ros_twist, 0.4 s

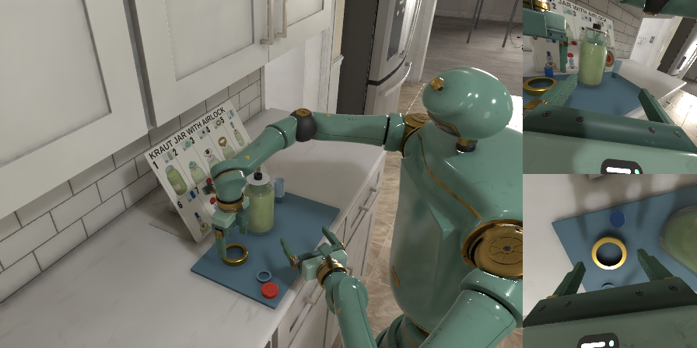R 572 -90 980, 0 0 -100, -50 -87 0, 94. L 381 -64 1012, 34 -94 0, -94 -34 0, 110. Base. Camera 493 724 1730, 0 -84 -55, -100 1 -2

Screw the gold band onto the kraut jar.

right_twist: {linear: {x: -0.004, y: 0.007, z: -0.083}, angular: {x: 0.00, y: 0.00, z: 0.00}}
right_gripper: {position: 0.094}
left_twist: {linear: {x: 0.000, y: 0.000, z: 0.000}, angular: {x: 0.00, y: 0.00, z: 0.00}}
left_gripper: {position: 0.110}
cmd_vel: {linear: {x: 0.000, y: 0.000}, angular: {z: 0.000}}
